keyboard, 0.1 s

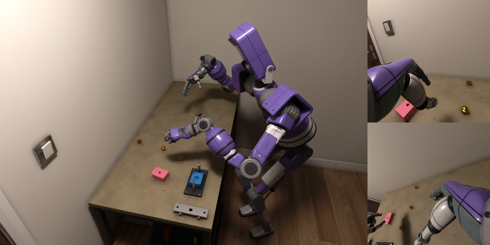R 17 708 1410, -10 51 -85, -84 42 35, 96, tips 15 -12 123, 21 106 124, 4 106 125, -13 107 122. L -110 820 1066, -44 82 36, 88 32 34, 20, tips 15 -22 124, 16 -71 125, 6 -43 74, -10 -40 66. Base. Camera 975, -3 56 83, 100 5 0

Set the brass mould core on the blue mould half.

L> a8 f17 w10 i5 l3 z2
